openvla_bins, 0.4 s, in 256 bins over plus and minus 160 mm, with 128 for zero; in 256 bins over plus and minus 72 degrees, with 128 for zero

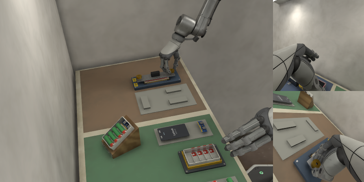R 168 -104 1655, 11 81 58, -85 38 -36, 19, tips 15 28 134, 26 64 135, 7 62 136, -11 46 60. L 245 111 843, -74 47 49, 47 -18 87, 104, tips 9 10 133, 25 -112 135, 7 -113 135, -11 -113 131. Base. Camera 944, -10 -81 -58

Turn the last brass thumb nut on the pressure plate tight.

128 127 129 137 199 179 9 128 128 128 128 128 128 128 128 128 128 128 128 128 128 128 128 128 128 255 128 128 128 128 128 128 128 128 128 128 128 128 128 128 128
